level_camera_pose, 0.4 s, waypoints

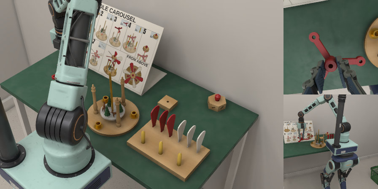R -289 923 1188, 0 100 2, 85 1 -53, 27. Base. Camera 1061, 0 67 75, 100 0 0
R428731547500600502585501447027 B500500500

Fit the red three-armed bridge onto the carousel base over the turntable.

R439709538500600500576500435000
